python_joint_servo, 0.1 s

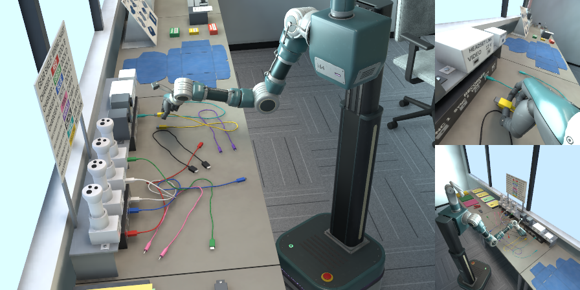R joints 10 17 27 90 -28 -85 97, 448 -554 73, 37 -21 -91, -49 -87 0, 4, tips 18 33 107, 18 59 109, 7 45 63, -10 43 56, -22 42 51. Torso joints 734. Base. Camera 1247 1086 1168, -45 -69 -57, -82 57 -5
arm.servo_j([0.182, 0.290, 0.465, 1.578, -0.489, -1.486, 1.686])
arm.gripper.move(0.004)
arm.move_thumb(0.018, 0.033, 0.107)
arm.move_index(0.018, 0.059, 0.109)
arm.move_middle(0.007, 0.045, 0.063)
arm.move_ring(-0.010, 0.043, 0.056)
arm.move_little(-0.022, 0.042, 0.051)
torso.move(0.734)
base.move(0.000, 0.000, 0.000)

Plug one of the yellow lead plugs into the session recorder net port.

arm.servo_j([0.113, 0.356, 0.546, 1.550, -0.390, -1.403, 1.640])
arm.gripper.move(0.000)
arm.move_thumb(0.020, 0.050, 0.097)
arm.move_index(0.022, 0.042, 0.098)
arm.move_little(-0.021, 0.041, 0.051)
